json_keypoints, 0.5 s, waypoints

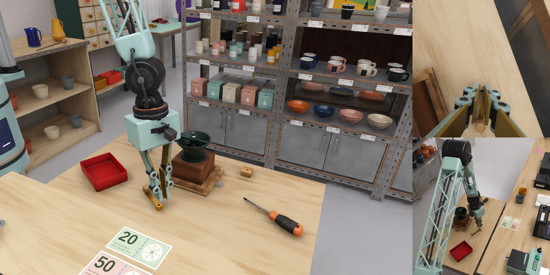R 765 83 862, 10 -5 -99, -44 -90 0, 9. Base. Camera 1168 -457 1417, -38 78 -49, 89 45 2
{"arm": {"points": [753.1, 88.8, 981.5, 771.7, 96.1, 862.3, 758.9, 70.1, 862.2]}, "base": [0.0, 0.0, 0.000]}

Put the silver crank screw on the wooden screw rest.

{"arm": {"points": [885.3, 177.2, 1000.4, 894.4, 185.2, 880.6, 889.8, 165.8, 880.6]}, "base": [0.0, -0.2, 0.000]}
